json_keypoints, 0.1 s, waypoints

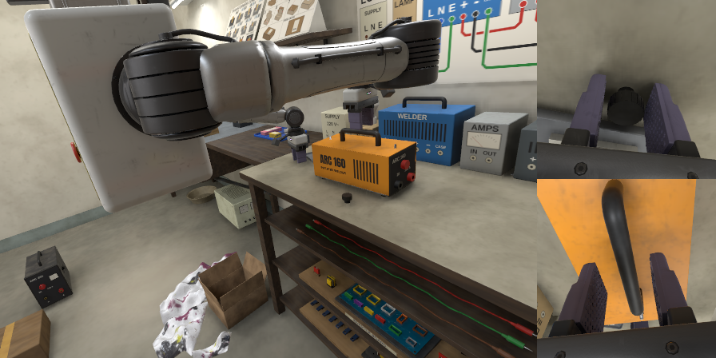R 606 -31 190, 0 0 -100, -100 -6 0, 40. L 612 302 17, 0 0 -100, 28 96 0, 36. Base. Camera -65 -604 395, 46 81 -37, 83 -54 -16
{"right": {"points": [605.6, -31.6, 310.2, 635.8, -29.4, 190.2, 575.6, -33.0, 190.1]}, "left": {"points": [611.5, 302.4, 136.8, 619.5, 328.8, 16.7, 603.9, 275.1, 16.9]}, "base": [0.0, 0.0, 0.000]}

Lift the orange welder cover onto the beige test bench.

{"right": {"points": [604.7, -20.9, 286.6, 634.8, -18.9, 166.6, 574.6, -22.3, 166.6]}, "left": {"points": [612.2, 302.3, 137.5, 620.0, 328.6, 17.4, 604.4, 274.9, 17.6]}, "base": [0.0, 0.5, 0.000]}
